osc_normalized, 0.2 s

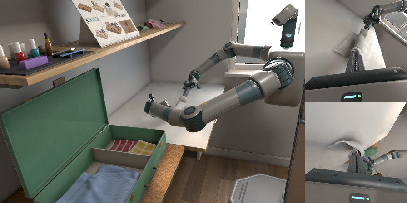R 685 -105 77, 2 89 -45, -74 32 60, 3. L 690 129 76, -1 -89 -45, -75 -29 60, 3. Base. Camera 38 1424 738, 48 -79 -38, -87 -49 -7

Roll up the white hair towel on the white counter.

[-0.124, -0.001, -0.068, -0.039, 0.005, 0.006, 0.97, -0.128, -0.003, -0.068, 0.040, -0.006, -0.013, 0.98, 0.000, 0.000, 0.000]
